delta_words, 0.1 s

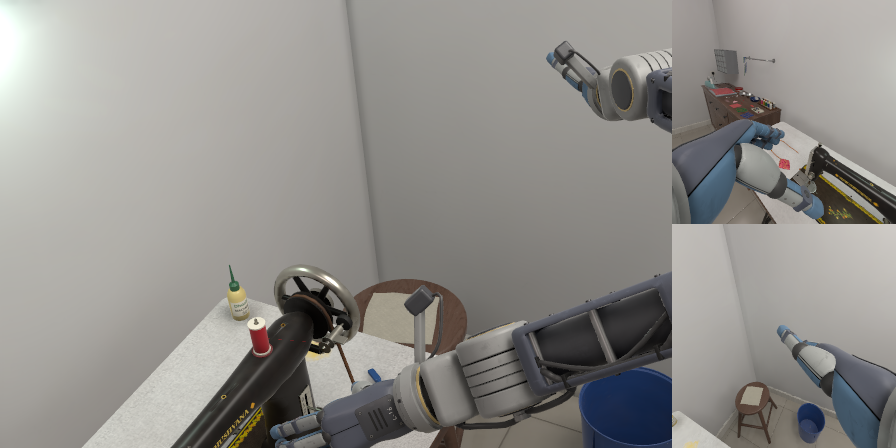R 204 651 1114, -67 65 35, 47 1 88, 31, tips 60 77 68, 22 117 86, 3 124 91, -14 117 86. L -103 734 693, -49 60 63, 80 2 60, 81, tips 13 10 103, 18 -89 104, 3 -89 105, -11 -90 102. Camera 1149, -7 58 81, 99 12 0

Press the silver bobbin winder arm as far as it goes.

R right 0 close 7t491507497i499499501m500501499r499502498 L right 0
